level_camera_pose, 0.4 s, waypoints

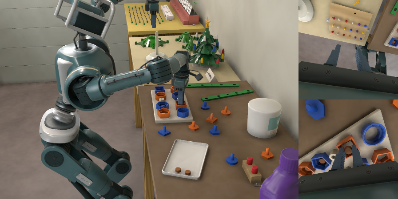R 136 805 1601, 0 100 0, -26 0 -97, 20. L 15 579 2084, -1 100 0, 9 0 -100, 40. Base. Camera 862, -1 45 89, 100 1 0
R534701650500600500474500403020 L504645771499600500509500400040 B500500500

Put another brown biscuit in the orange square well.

R534701650500600500474500403030
